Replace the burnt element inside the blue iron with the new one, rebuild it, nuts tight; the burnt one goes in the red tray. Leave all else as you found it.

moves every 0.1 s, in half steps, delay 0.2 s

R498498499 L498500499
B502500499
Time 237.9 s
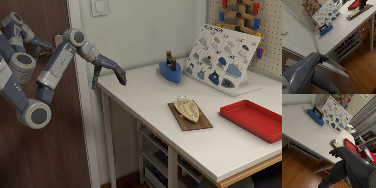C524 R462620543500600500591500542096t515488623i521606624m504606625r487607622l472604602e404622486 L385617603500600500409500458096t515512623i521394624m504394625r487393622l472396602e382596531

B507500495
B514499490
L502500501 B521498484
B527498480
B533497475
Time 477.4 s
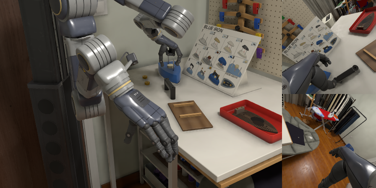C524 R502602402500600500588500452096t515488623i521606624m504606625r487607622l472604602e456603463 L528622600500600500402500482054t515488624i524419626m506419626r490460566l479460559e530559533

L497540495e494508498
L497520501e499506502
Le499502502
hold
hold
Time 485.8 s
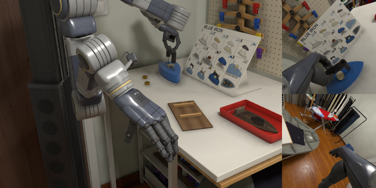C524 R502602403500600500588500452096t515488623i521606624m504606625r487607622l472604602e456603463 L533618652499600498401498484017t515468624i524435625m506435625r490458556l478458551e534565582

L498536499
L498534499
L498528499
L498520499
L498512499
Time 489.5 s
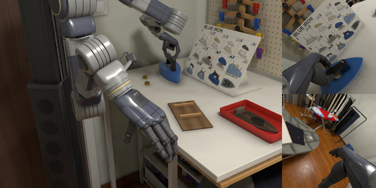C524 R501602402500600500588500452096t515488623i521606624m504606625r487607622l472604602e456603463 L533629652500600499401499483017t515469624i523436625m507436625r490457556l478458551e531569582

L496502499
L499502496
L498502493
hold
hold
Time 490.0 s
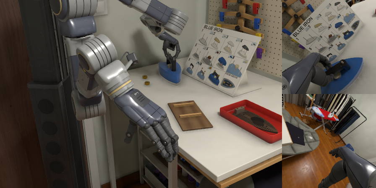C524 R502602403500600500588500452096t515488623i521606624m504606625r487607622l472604602e456603463 L533629652499600498401499483018t515469624i523436625m507436625r490457556l478458551e532569582

L497502503t503480493m499509496
L496502507
L496502507
hold
L500502500
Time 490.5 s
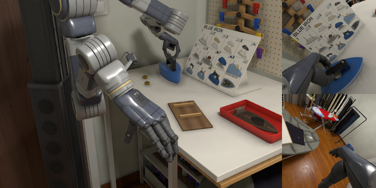C524 R502602402500600500588500452096t515488623i521606624m504606625r487607622l472604602e456603463 L533629652499600498401499484018t516469624i523436625m507436624r490457556l478458551e531569582

L503502499
L503502499
hold
L496502499
L490502497
L490502499
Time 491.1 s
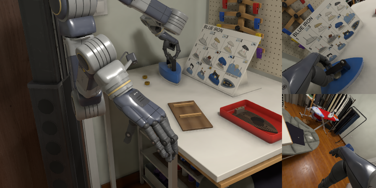C524 R501602403500600500588500452096t515488623i521606624m504606625r487607622l472604602e456603463 L533629652499600498401499484018t515469624i523437625m507437624r490457556l478458551e531569582

hold
L496506499
L498510499
L498512499
L498512499
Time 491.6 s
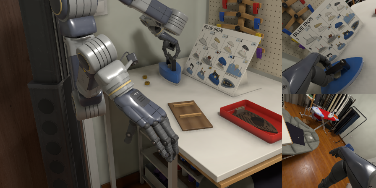C524 R502602403500600500588500452096t515488623i521606624m504606625r487607622l472604602e456603463 L533629652499600498401499484017t515469624i523436625m507436624r490457556l478458551e531569582

hold
hold
L496506499e501496503
L496502499
L497502495
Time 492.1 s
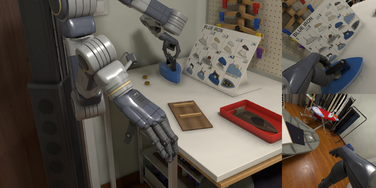C524 R501602402500600500588500452096t515488623i521606624m504606625r487607622l472604602e456603463 L533629652499600499401499483017t515469624i523436625m507436624r490457556l478458551e531569582

L498502493
L498502493
hold
L497502503
L495502511
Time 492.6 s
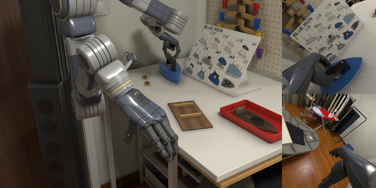C524 R502602403500600500588500452096t515488623i521606624m504606625r487607622l472604602e456603464 L533629651499600498401499483017t515469624i523436625m507436624r490457556l478458551e532569581

hold
L496502505500500500500
L499502502
L504502499
L504502499
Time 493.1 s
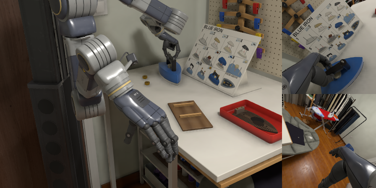C524 R502602402500600500588500452096t515488623i521606624m504606625r487607622l472604602e456603464 L533629652499600498401499484018t516469624i523436625m507436624r490457556l478458551e531569583

L501502498
L494502498
L488502498
L488502498
hold
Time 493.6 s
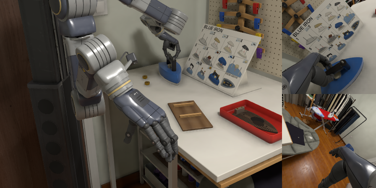C524 R501602403500600500588500452096t515488623i521606624m504606625r487607622l472604602e456603464 L533629652499600498401499484017t515469624i523436625m507436624r490457556l478458551e531569582

L496506499
L498510499
L498510499
L498512499
hold
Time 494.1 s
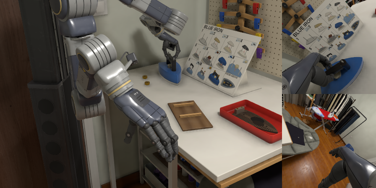C524 R501602402500600500588500452096t515488623i521606624m504606625r487607622l472604602e456603464 L533629652500600498401499484017t516469624i523436625m507436624r490457556l478458551e531569582

hold
L496506499t501490498i500505499m499504499
L496502499t500499500i500500501m500501500
L498500499t500501500i500498500m500499500
L498498499t500502500i500497500m500497500
L496486499t500503500i500496500m500496500e508488502
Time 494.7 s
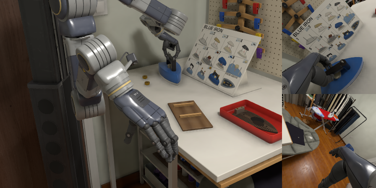C524 R502602402500600500588500452096t515488623i521606624m504606625r487607622l472604602e456603464 L533629652499600498401499484019t515470624i524436625m506436624r490457556l478458551e531569582

L496466499t500509500i500492500m500491500r500501502l500501501
L494448500t500510500i500493500r500503503l501503503
L486440498500498500500i500494500m500494501r500502506l501502505
L471454497500486500500r500501504
L459476498500472500500t500501500r500500503l500500503e508488494
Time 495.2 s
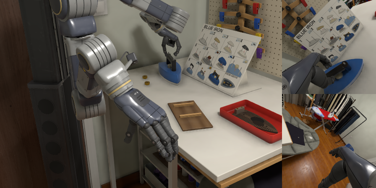C524 R502602403500600500588500452096t515488623i521606624m504606625r487607622l472604602e456603463 L533623652499600498401499484035t515478624i523428625m507428624r490458557l478459552e533566582

L450492499500466500500r500500502l500499503e507490492
L448498499500464500500r500500502
L448500499500466500500r500500502l500500502
L449500497500466500500r500500502
L449500497500464500500r500500502l500500501
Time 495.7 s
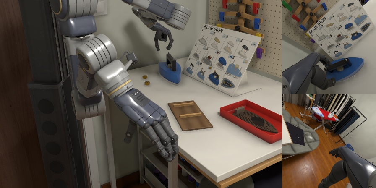C524 R502602403500600500588500452096t515488623i521606624m504606625r487607622l472604602e456603464 L522616652500600498408499460041t515482624i523425625m507425625r490460563l478460557e535564581

L448502499499464502500r500500502l501500501e506492495
L450508499501466503500e505492497
L453514498502466501500r500500501e504496495
L459524498500466500500e502498492
L465532499500466500500e504498489
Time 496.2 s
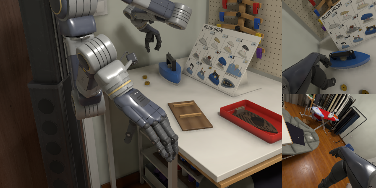C524 R502602403500600500588500452096t515488623i521606624m504606625r487607622l472604602e456603464 L508617651500600498427499432041t515482624i523425625m507425625r490460565l479460559e535563580

L471538499502466501500e505498485
L475542499502466501500e505496483
L484546499500466500500e508492481
L490548499500464500500e507488483
L494548500501464503500e509486484
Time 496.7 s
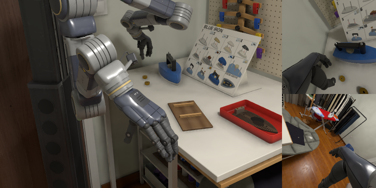C524 R502602403500600500588500452096t515488623i521606624m504606625r487607622l472604602e456603463 L499626651500600499453500412041t515482624i523425625m507425625r490460566l479460559e536562577

L496546499501466503500e508486488
L497540497500472500500e506488494
L499532497500478500500
L498518499502488501500
L497504501502496501500
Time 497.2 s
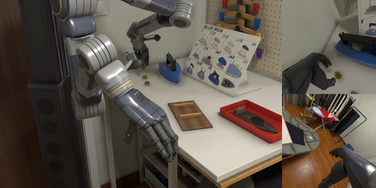C524 R502602403500600500588500452096t515488623i521606624m504606625r487607622l472604602e456603464 L498639651500600499484499401041t515482624i523425625m507425625r490460566l479460559e538559574

hold
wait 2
L498500499
L499508497t500497500i500502500m500502500
L498522493t501490499i500505499m499505499r500500499l500500499
L497534491498500499500t500496500i500502500m500502500r500501500l500501500
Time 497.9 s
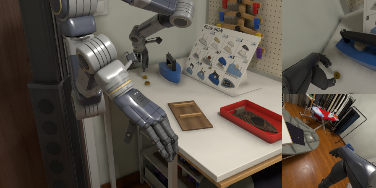C524 R502602403500600500588500452096t515488623i521606624m504606625r487607622l472604602e456603464 L498642651500600500489500401041t515482624i523425625m507425625r490460566l479460559e538559573

L496542492t500501500r500500501
L497540495r500500501
L499528497i500499500m500499500e492514498
L498516499e497506501
Le499502502
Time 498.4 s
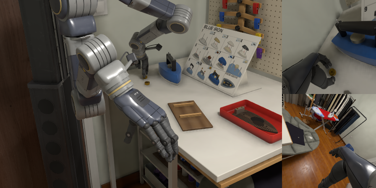C524 R502602403500600500588500452096t515488623i521606624m504606625r487607622l472604602e456603464 L498651649500600499490499401035t515478624i523428625m507428625r490460566l479461559e535565572

hold
hold
Lt500495500i500505500m500505500
hold
Lt500495500i500505500m500505500
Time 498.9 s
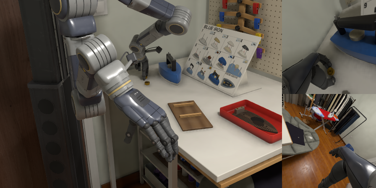C524 R502602403500600500588500452096t515488623i521606624m504606625r487607622l472604602e456603464 L498653649500600499489499401037t515479624i524427625m506427625r490460566l479461559e535566572

Lt500496500i500505500m500505500
Lt500496500i500505500m500505500
Li500505500m500505500
Lt500496500i500505500m500505500
Lt500501500i500500499m500505500
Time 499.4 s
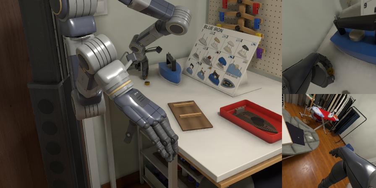C524 R502602403500600500588500452096t515488623i521606624m504606625r487607622l472604602e456603464 L498653649500600499489499401022t515473624i524435625m506436625r490460566l479461559e535566572

Lt500498500i500501500m500501500
Lt501490497i499505498m500503498r500500499l500499499
Lt501481495i499509498m499506497r500500497l501500497
Lt501484495i499508498
Lt501485496i499509498r500500497l501499497e494512486
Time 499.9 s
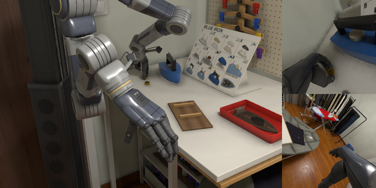C524 R502602403500600500588500452096t515488623i521606624m504606625r487607622l472604602e456603464 L498653649500600499489499401019t515472624i524437625m506438625r490460566l478461559e535566572

Lt502485496m500507497r500500497l501499497e484530464
L498500499i498510497e473542452
Lt502484495r500500497l500500498e465546449
Lr500500497l500500498e459546452
L498500499500500500500t502483495l500500498e454546454
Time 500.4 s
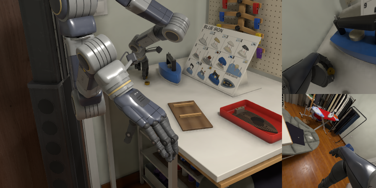C524 R502602403500600500588500452096t515488623i521606624m504606625r487607622l472604602e456603464 L498653649500600499489499401018t515471624i524437626m506439625r490460561l479460554e531572566

Li499510497r500499497l500499498e450544457
Lm500507497e445544462
Lt502482494e441542467
Li498511496r499499499l500499499e438538470
Lt502481494m499508497e436536476
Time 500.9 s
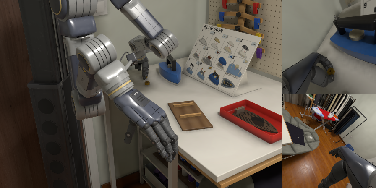C524 R502602403500600500588500452096t515488623i521606624m504606625r487607622l472604602e456603464 L498653649500600499489499401017t515471624i524437626m506439625r490459557l479459552e518584554

Le433534479
Lr500498499e431530485
L497496501500498500500t502480494e440522490
L497482501500494500500i498512496e476508495
L500466500500486500500e514494496
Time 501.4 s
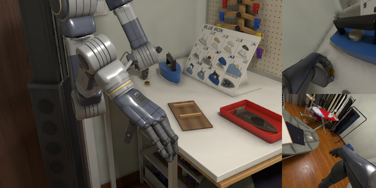C524 R502602402500600500588500452096t515488623i521606624m504606625r487607622l472604602e456603464 L498653649500600500490500401017t515471624i524437625m505439625r490458556l478458551e500594547

L500454500500476500500e541482496
L500448500500468500500e552474500
L498444499500464500500e548474500
L499444502500464500500e551472505
L501446503500464500500e558466510
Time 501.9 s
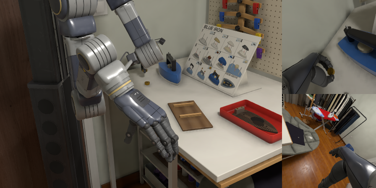C524 R502602402500600500588500452096t515488623i521606624m504606625r487607622l472604602e456603464 L498642649500600500511500401017t515470624i524437625m505439625r490457556l478458551e504592546

L503446503500462500500
L505446504500462500500
L509448505500464500500
L512450508500464500500
L517452512500464500500
